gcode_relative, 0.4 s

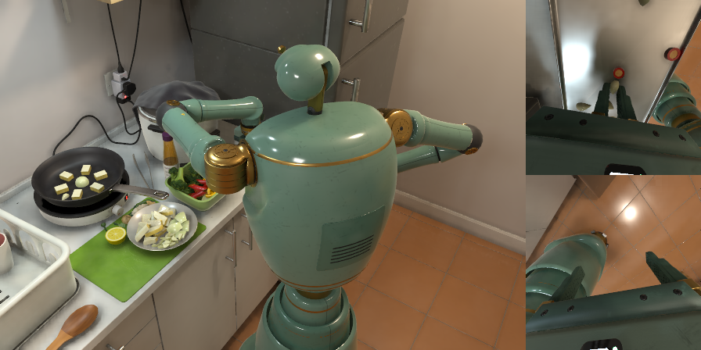R 182 -321 711, 0 0 -100, 0 -100 0, 110. L 450 19 878, -1 0 -100, -88 -47 0, 14. Base. Camera -798 551 1869, 71 -33 -61, -41 -91 1

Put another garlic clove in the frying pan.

T2 G91 G1 X0.2 Y0.4 Z16.0 A0.0 B0.0 C0.0 S10.9
